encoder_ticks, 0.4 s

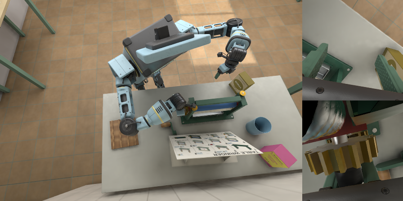R joints 110 33 -78 118 -95 89 -154, 437 -69 983, 12 19 -97, 86 -52 0, 24. L joints 131 62 -85 117 -74 104 -132, 419 299 1074, 0 0 -100, 15 99 0, 80. Torso joints 418. Base. Camera 577 -403 1962, -31 21 -93, 60 80 -2
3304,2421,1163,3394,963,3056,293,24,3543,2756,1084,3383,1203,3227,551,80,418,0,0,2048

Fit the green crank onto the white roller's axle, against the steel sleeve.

3305,2409,1162,3380,962,3056,291,0,3543,2756,1084,3383,1203,3227,551,80,418,0,0,2048
